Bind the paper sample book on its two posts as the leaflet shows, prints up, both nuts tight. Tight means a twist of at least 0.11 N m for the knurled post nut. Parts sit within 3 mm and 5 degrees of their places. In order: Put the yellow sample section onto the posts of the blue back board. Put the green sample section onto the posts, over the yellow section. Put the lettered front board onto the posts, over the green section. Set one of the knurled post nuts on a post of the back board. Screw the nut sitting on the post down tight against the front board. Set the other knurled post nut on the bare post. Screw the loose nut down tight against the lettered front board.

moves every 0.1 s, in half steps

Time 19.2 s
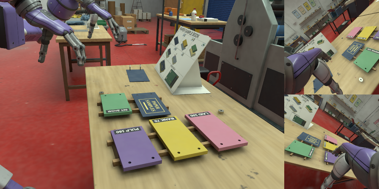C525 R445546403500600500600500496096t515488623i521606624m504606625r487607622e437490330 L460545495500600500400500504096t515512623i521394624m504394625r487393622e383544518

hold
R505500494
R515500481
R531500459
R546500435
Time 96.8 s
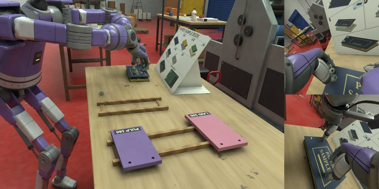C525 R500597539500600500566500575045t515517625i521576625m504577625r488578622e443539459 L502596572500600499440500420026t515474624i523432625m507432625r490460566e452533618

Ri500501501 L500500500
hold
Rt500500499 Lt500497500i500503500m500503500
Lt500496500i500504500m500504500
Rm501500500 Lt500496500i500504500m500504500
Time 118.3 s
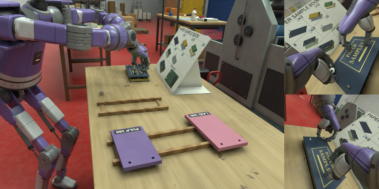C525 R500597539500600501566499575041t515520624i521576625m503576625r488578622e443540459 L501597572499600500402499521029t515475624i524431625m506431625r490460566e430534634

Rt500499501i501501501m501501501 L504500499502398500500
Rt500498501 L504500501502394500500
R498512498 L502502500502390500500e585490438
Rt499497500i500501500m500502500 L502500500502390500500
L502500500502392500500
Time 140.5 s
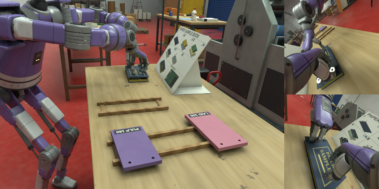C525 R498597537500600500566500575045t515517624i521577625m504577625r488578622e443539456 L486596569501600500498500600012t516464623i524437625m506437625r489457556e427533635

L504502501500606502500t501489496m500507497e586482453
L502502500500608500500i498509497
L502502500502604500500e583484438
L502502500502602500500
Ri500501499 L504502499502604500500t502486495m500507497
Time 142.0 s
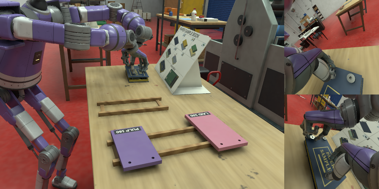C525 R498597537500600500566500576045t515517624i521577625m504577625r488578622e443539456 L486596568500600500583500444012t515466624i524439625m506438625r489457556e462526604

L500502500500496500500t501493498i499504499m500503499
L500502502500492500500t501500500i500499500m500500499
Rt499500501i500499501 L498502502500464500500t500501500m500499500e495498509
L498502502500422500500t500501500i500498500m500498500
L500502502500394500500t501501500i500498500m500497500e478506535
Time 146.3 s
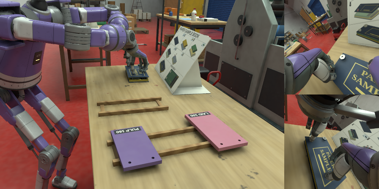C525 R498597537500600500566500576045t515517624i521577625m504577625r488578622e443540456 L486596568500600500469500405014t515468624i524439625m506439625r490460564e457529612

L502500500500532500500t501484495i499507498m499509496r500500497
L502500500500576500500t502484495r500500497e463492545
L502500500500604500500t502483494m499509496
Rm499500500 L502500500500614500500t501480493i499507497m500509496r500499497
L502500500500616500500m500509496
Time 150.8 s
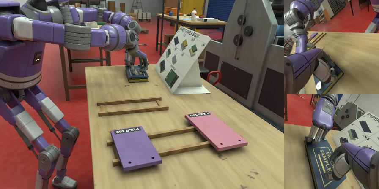C525 R498597537500600500566500575045t515517624i521577625m504577625r488578622e443540456 L485596568500600501503499600026t515474624i524433625m507432625r490459564e431532633

L500500500500402500500
L500500500500408498500
Ri500501500 L500500500500414498500r500500501
L500500498498418500500
L502500498498418500500
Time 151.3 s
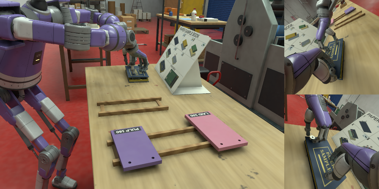C525 R498597537500600500566500575045t515517624i521577625m504577625r488578622e443540456 L485596568500600501428499570026t515474624i524433625m507432625r490460566e418535639

L502500500500414500500
L504500501500410500500
L504500501498406498500
L504500499500398498500e585484463
L502500498500392500500e608474444
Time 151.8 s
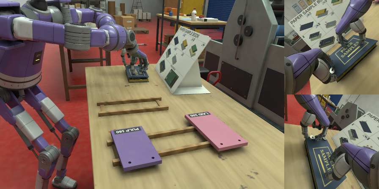C525 R498597537500600500566500575045t515517624i521577625m504577625r488578622e443539456 L485596568500600500400500493026t515474624i524433625m507432625r490460566e429533634

L502502498500386500500
L504502503502386500500e608476418
L502502502502388502500
L502500500502388502500e575486423
L500500498504420503500
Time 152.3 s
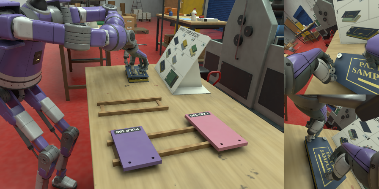C525 R498597537500600500566500575045t515517624i521577625m504577625r488578622e443539456 L485596568501600499453499412026t515474624i524433625m507432625r490460566e454528615

L500498498504462503500
hold
L500502502
hold
L502502500500500500500
Ri500500501 Lt500496500i500503500m500504500
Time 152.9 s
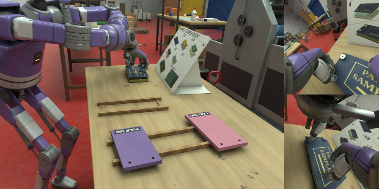C525 R498597537500600500566500575045t515517624i521577625m504577625r488578622e443540456 L485596568500600500469500405026t515474624i524433625m507432625r490460566e457528612

Lt500495500i500504500m500505500
Lt500495500
Ri500501500 Lt500496500i500504500m500504500
Lt501496499i499501500m500502500
Lt501488496i499504499m499504498r500500497
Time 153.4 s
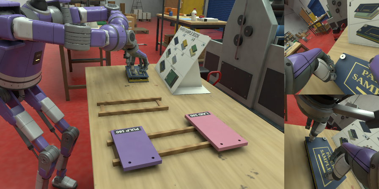C525 R498597537500600501566499575045t515517624i521577626m504577625r488578622e443540456 L485596568500600500469500405016t515469625i524437625m507438625r490460566e457528612

L502500500500514500500t502486495i499505498m499505497
L502502502500554500500r500500497
L502500502500592500500i499506498r500500497
Rt500499501 L502500502500610500500t502485495i499507498m500505498r500500497
L502500500500614500500t501481493i499509497m500506497r500500497
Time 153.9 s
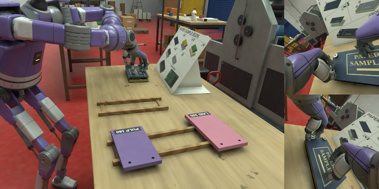C525 R498597537500600500566500575045t515517625i521577626m504577625r488578622e443540456 L485596568500600500416500445013t515467624i524437625m506440624r490460561e447530622

L502498500498616500500t502478492i498511497m500508497r500500497
Ri500500499 L502500500498612500500i498511496
L500500500498606500500i498512496m500509497r500499497
Rt501499500 L500500500500598500500t502479492
L500500498500592500500t502481493i499511496e449512518
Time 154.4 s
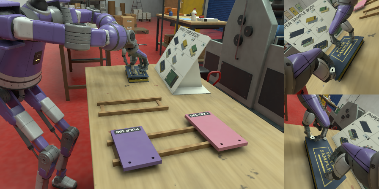C525 R498597537499600500566501575045t515517625i521577625m504577625r488578622e443539457 L485596568499600501407499537012t514466624i523437625m506439624r490459557e421535638

Ri500500501 L500500498498588500500t502483494i499510497m500508497r500499499
L500500498498586500500t502484494m499507497
Rt501499500 L500500500500586500500t502484495i499509497r500499499
L500500498500584500500t502485495m500506497
L500500498500588500500t502486496i498508498m500506498
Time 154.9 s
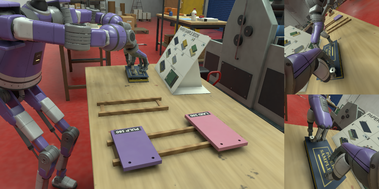C525 R499597537500600500566500575045t515516625i521577625m504577625r488578622e443540456 L486596568500600501459499591013t514467624i524438625m506440624r490457556e421535638

L500500498500596500500m500505498r500499500
L498500498500604502500t502486496e576480465
L498500500500608502500t501487496
Rt501500500 L500500500500612500500t501488496i499507497m500504498e588476443
Ri500501500 L500500500500614500500t501489497i499507498
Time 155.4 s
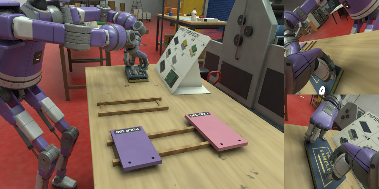C525 R499597537500600500566500576046t515516624i521576626m504577625r488578622e443539456 L486596568500600500552500586013t514467624i523437625m506439625r490457556e441530627

L500500500500614500500t502490497e577484433
R499512496498502500500t500501500 L498500500500616500500t502488496
L500498500502612500500e559488432
L500500500502612500500
L500500502502614500500e539488445
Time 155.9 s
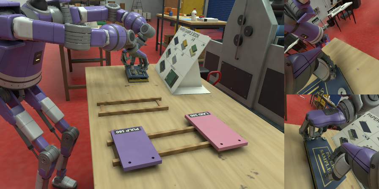C525 R498597537500600500566500575045t515516624i521577625m504577625r488578622e443539456 L486596568500600500600500498014t514467624i523438625m506440624r490457556e458527610

Ri499501500 L500500502500612500500
L500500502500600500500
L500500502502558500500e508492485
hold
L502500502500500500500
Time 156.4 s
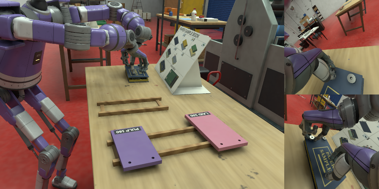C525 R498597537500600500566500575045t515517624i521577625m504577625r488578622e443539456 L485596568500600500583500444014t514468624i523438625m506440624r490457556e462525604

hold
Ri500499500
Lt501491498i500504499m500502500
L502500502500492500500t500498500i500501500m500501500
L501502504500476500500t500501500i500499500m500499500
L501502504500438500500t500501500i500498500
L502502502500404498500t501501500i500497500m500498500e481508531
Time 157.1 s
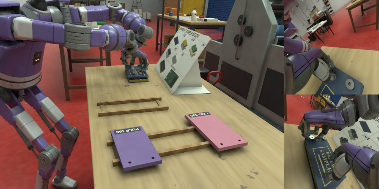C525 R498597537500600500566500575045t515517624i521577625m504577625r488578622e443539456 L485596568500600501595500469018t512471625i523437625m506438625r490457556e461526605

L502502502498386498500t501502500i500497500m500497500
L502500500498382500500t501503500i500497500m500496500e461506555
L502500500498384500500m500497499
L502500500498384500500t501502500m500498500r500502504
L500500500498384500500i500499500r500503506
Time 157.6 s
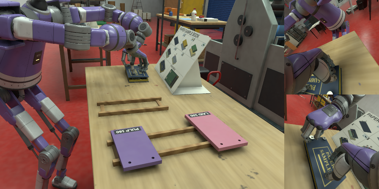C525 R498597537500600500566500575045t515517624i521577625m504577625r488578622e443539456 L485596568501600501575499567025t514473625i523433625m506434624r490458558e450529619

Ri500499500 L502500500498384500500m500499501r500503507e422508571
L502500500498384500500r500501506
L502500500498386500500
L502498500498390500500
Ri500498500 L502498498498396500500r500500501
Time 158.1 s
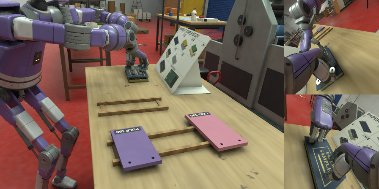C525 R498597537500600500566500575046t515517624i521577625m504577625r488578622e443539456 L486597568500600502483498598026t514473624i523433625m506433625r490460565e429533634

Ri500498501 L500500498498402500500r500500501
L500500500498412500500
Rt501501500 L500500500498418500500
L502500498498416498500
L502500498500416498500
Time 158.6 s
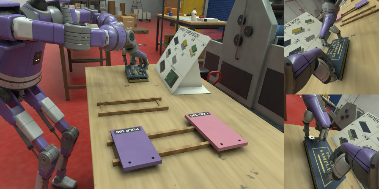C525 R498597537501600501566499575045t515516624i521576626m504577625r488578622e443540456 L485597568500600500418500557026t514474624i523433625m506433625r490460566e418535639

L502500498500412500500
L504500501500406500500
Rt500502500 L504498501500402498500
Ri500499499 L504498501500392498500e601476451
L504502501500386500500
